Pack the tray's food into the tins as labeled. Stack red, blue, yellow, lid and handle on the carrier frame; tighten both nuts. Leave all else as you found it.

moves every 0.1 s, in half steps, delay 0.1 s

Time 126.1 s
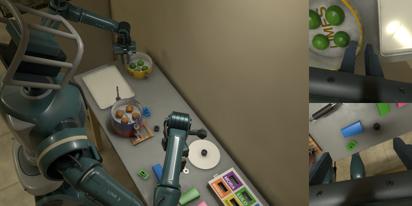C553 R530745375501600501534500406110e512701302 L478791533501600500401501485016e406710530

L500522500
L500510500
L500504500
hold
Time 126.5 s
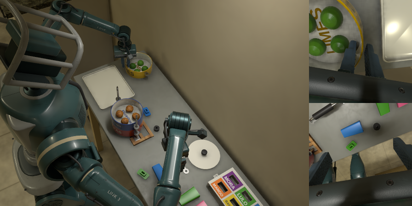C553 R530745375501600501534500406110e512701302 L478796533501600500401501485016e408712530

L500500500499500502484
hold
hold
hold
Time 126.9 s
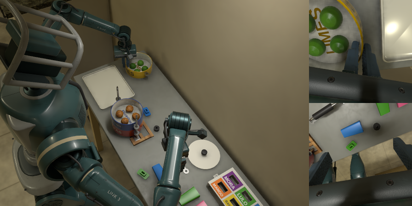C553 R530745375501600501534500406110e512701302 L478796533500600500401500485005e408712530

hold
hold
hold
L500480500
L501458496500496500500
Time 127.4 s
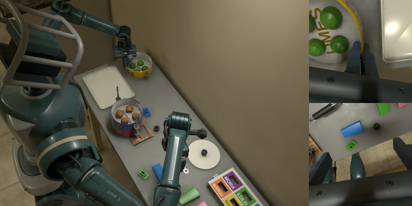C553 R530745375501600501534500406110e512701302 L478796533501600500401500485004e408712530

L506434485501474498500
L509422472501450498500e490470503
L516424452501434498500e501470498
L521436436500430500500e511474498
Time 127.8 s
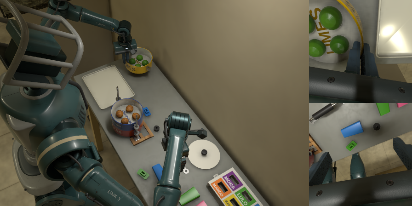C553 R530745375501600501534500406110e512700302 L478784530500600500406500467004e406708530

L522446427500428500500
L521450428498426499500
L520452430500426497500
L520454433501426498500
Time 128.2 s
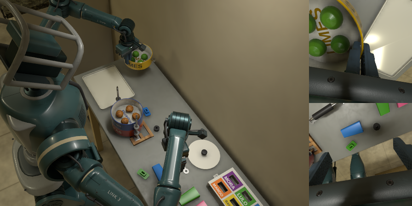C553 R530745375501600501534500406110e512701303 L483772515500600500435500424004e410703530

L520456433500426500500
L519456434500426500500
L518456436501426498500
L519456437501426498500e540472487
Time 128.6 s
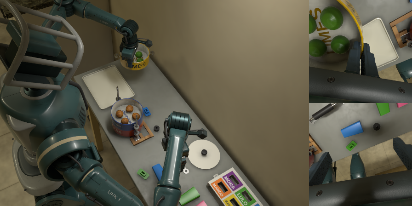C553 R530745375501600501534500406110e512701303 L487763501500600500483500401004e417700528

L519456437500426500500e541470485
L518458436500426500500e543470482
L518456436500426500500e547470477
L519454434500426500500
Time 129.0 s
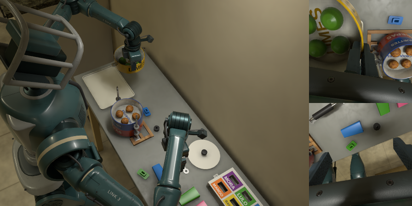C553 R530745375501600501534500406110e512700303 L491754488501600499536499407004e425694525

L520458433502426501500
L521462431502426501500
L522470427500426500500
L521478421500428500500
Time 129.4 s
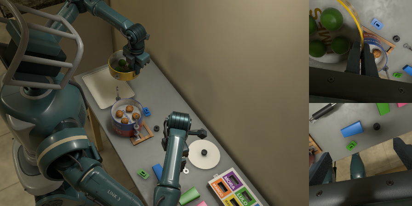C553 R530745375501600501534500406110e512700302 L495745473500600500579500439004e435688520

L523488415502426501500e561470448
L524496414502426501500e560470443
L522514424500432500500
L516532442500442500500
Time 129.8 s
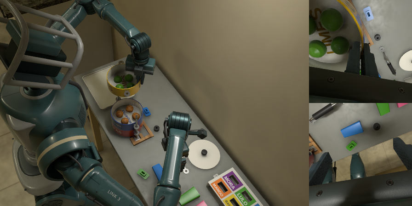C553 R530745375501600501534500406110e512701303 L500742455500600500599500488004e447682509

L509546467499466502500
L502548487499488502500
L500540497
L498528499500500500500
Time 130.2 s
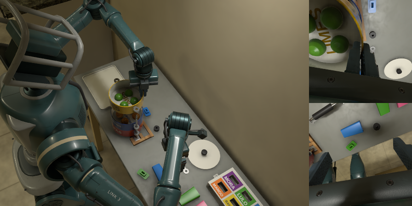C553 R530745375501600501534500406110e512701303 L502751447500600500599500515004e454684504

L500514500
hold
hold
hold
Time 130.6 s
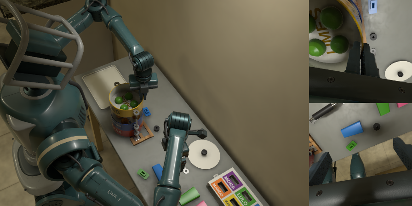C553 R530745375501600501534500406110e512701302 L502755447500600500599500515004e455686504

L499508502499500502500
L497516500498500503500
L498522499
L500522500
L500528500
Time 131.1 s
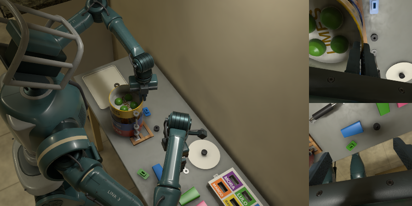C553 R530745375501600501534500406110e512701302 L502758447499600499599501515004e455687504

L500532500
L500534500500502503500
L500530500
L498522499
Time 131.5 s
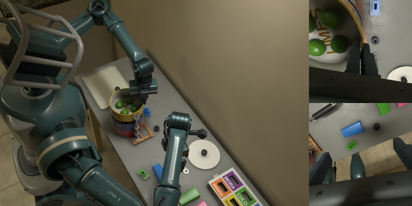C553 R530745375501600501534500406110e512701302 L502765447499600499599501515004e456691504

L497516500
L497510500
L500506500
L500502500
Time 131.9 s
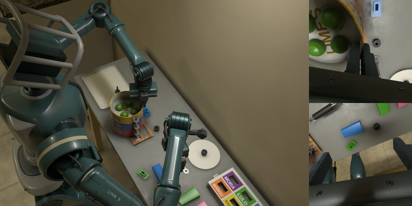C553 R530745375501600501534500406110e512701302 L502769447499600499599501514004e457693504

L500500500
hold
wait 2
L500502500500500500512
hold
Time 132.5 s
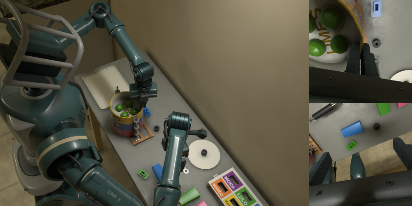C553 R530745375501600501534500406110e512701302 L502769447499600499599501514004e457693504

hold
hold
R502502501500500500460 L500496500
R511512508500502500460 L500478500
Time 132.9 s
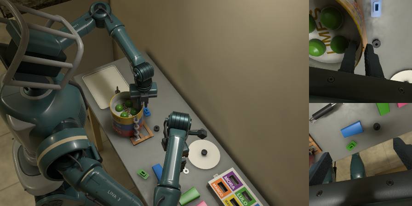C553 R530745375501600501534500406110e512701302 L502769447499600499599501514016e457693504

R523526520500508500460 L498458503
R539546534499514502460 L494442515
R554564548500520500460 L485434534
R567576557500524500460 L471446569
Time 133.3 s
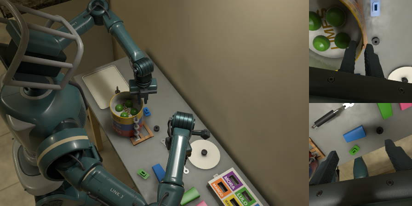C553 R535750379501600500529500404079e515702307 L501762448499600499599501514016e455690505

R572580561500528500468e537520570 L457466598500500500500e415482564
R572584564501532498500 L450480617
R571582563501532498500 L449484619
R572584561501530498500 L446484622501500498500
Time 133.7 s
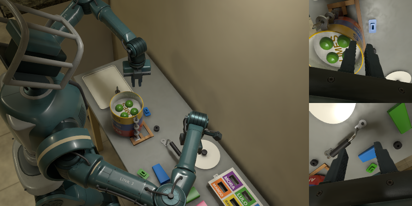C553 R550767392500600500509500400043e523707321 L494753467499600499599501514016e439686517

R570580560501528498500 L448484621
R561572553501524498500 L446484622
R551558543501518498500 L448484623
R537540530501512498500 L448484623e405514514
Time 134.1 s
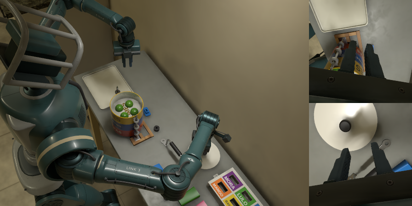C553 R564783404500600500489500401038e527715339 L482750493501600499599499514016e415690527

R526526522501508498500 L449484619
R513514512 L455486604
L463488587
L472492564
